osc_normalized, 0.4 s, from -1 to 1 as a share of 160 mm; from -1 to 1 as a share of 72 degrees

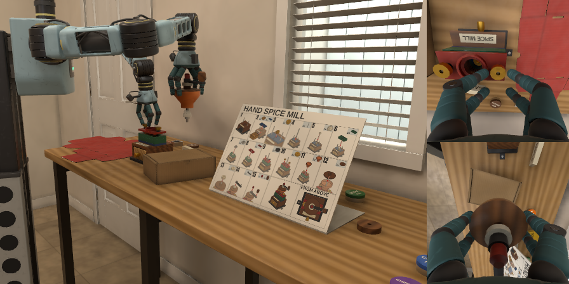R 490 -157 302, 0 0 -100, 92 39 0, 76, tips 19 -45 131, 19 47 131, -19 47 131, -19 -45 131. L 406 140 153, 8 3 -100, -41 91 0, 29, tips 19 23 131, 19 -23 131, -19 -23 131, -19 22 131. Base. Camera 158 -1412 406, 32 92 -21, 95 -32 1

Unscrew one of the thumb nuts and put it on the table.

[0.000, 0.000, 0.000, 0.000, 0.000, 0.000, -0.10, 0.000, 0.000, 0.000, 0.000, 0.000, 0.000, 0.000, 0.000, 0.000, 0.000, 0.000, 0.000, -0.002, 0.008, -0.004, 0.000, 0.001, 0.026, 0.64, 0.000, -0.025, 0.000, 0.000, 0.027, 0.001, 0.000, 0.033, 0.000, 0.000, -0.027, -0.001, 0.000, 0.000, 0.000]
